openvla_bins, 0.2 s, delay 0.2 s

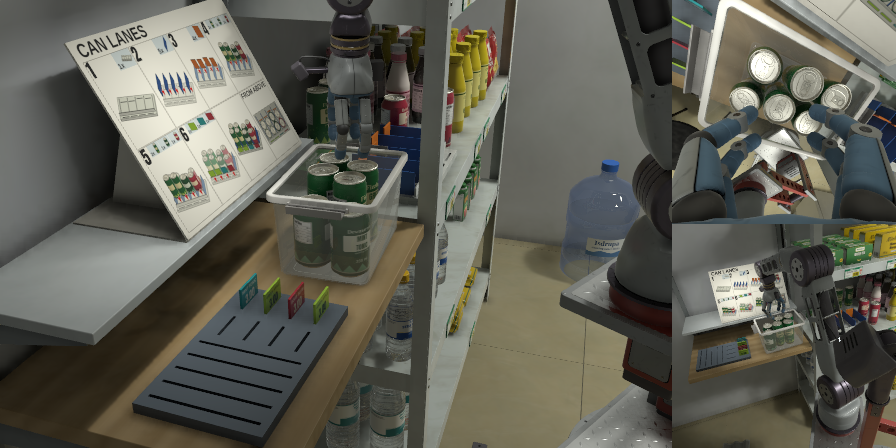R 20 -137 1164, -1 85 52, -14 -52 84, 56, tips 19 -36 146, 18 36 147, -18 36 147, -18 -36 146. Base. Camera 600, -1 -90 -44

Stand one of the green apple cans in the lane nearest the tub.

130 133 129 124 188 160 112 128 128 128 128 128 128 128 128 128 128 128 128 128 128 128
